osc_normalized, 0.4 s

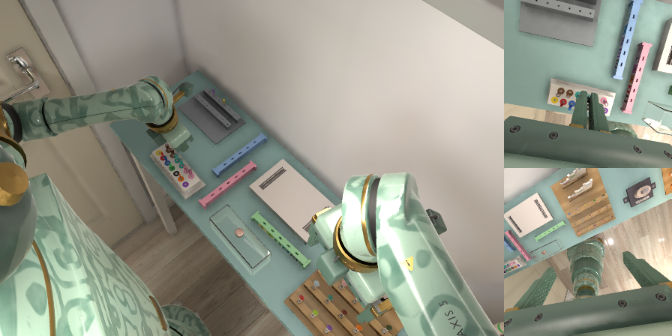R 397 -107 368, 0 0 -100, 0 -100 0, 110. L 332 371 106, 21 4 -98, 20 -98 0, 5. Base. Camera 211 -182 932, 25 43 -87, 88 -48 1

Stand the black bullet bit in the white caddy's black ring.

[0.000, 0.000, 0.000, 0.000, 0.000, 0.000, -1.00, -0.205, -0.116, -0.019, -0.006, -0.012, -0.019, 0.91, 0.000, 0.000, 0.000]
